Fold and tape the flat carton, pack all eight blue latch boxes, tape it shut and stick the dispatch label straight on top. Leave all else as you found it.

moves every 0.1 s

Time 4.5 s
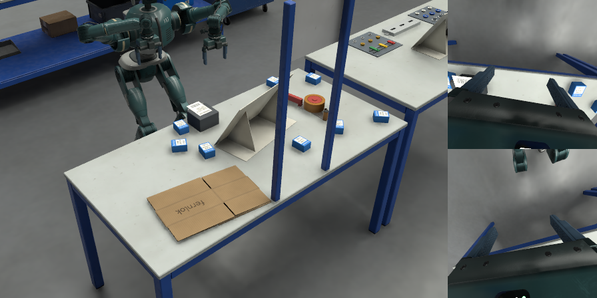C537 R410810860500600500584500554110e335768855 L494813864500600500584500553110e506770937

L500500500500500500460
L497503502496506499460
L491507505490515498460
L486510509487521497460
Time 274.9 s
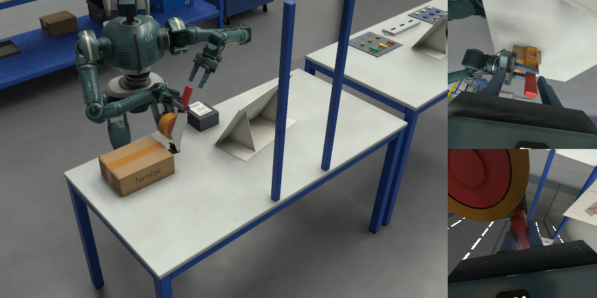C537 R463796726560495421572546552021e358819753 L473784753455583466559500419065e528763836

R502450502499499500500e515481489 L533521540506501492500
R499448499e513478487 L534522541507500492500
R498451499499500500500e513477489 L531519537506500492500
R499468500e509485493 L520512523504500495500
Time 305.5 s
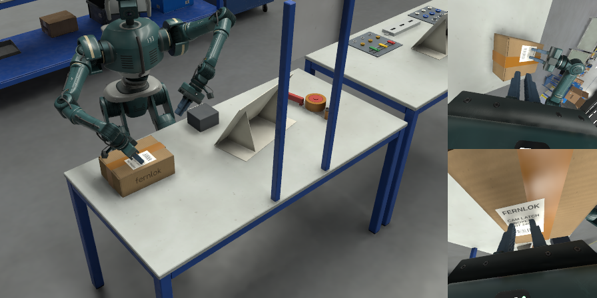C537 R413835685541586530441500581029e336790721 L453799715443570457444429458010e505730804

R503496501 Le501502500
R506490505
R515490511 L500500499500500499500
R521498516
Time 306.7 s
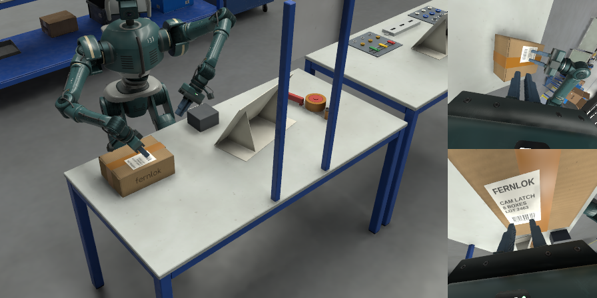C537 R418829690540587530441500580029e337789720 L454799715443571458443429458010e505731804

R468466492
R460466490e473483501
R456467489e472481502
R455466490
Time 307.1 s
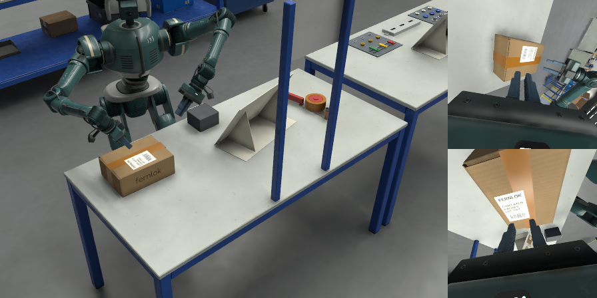C537 R400814686540587530441500581029e326782721 L454799715443571458443429458010e505730804

R455467490
R455467489
R454467489
R454468489
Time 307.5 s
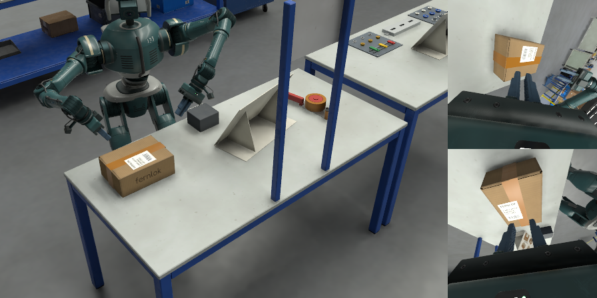C537 R381800681541586530441500581029e317776723 L454799715443571458443429458010e505730804

R458470490
R474481494
R491493498
hold
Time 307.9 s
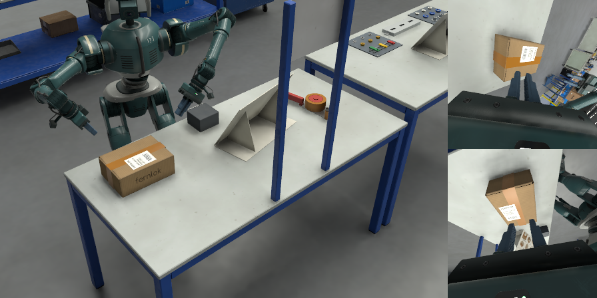C537 R371793679541586530441500580029e314772724 L454799715443571458443429458010e505730804

R501501500
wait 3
R500501501
hold
hold
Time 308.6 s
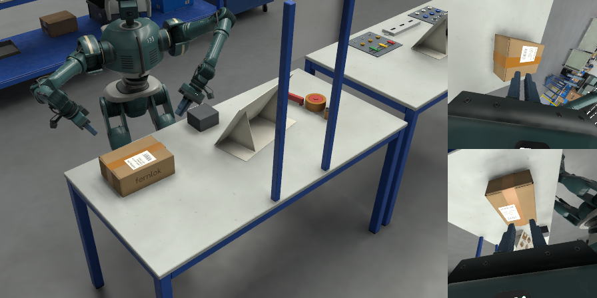C537 R371794679540586530441500580029e314772724 L454799715443571458443429458010e505730804

hold
hold
hold
hold
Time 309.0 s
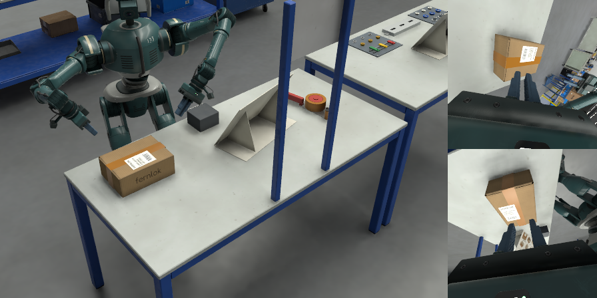C537 R371794679540586530441500580029e314772724 L454799715443571458443429458010e505730804

hold
hold
hold
hold
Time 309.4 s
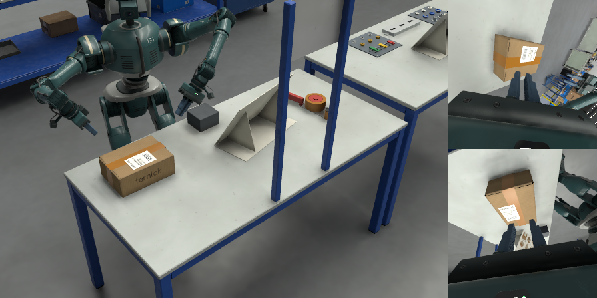C537 R371794679540586530441500580029e314772724 L454799715443571458443429458010e505730804

done
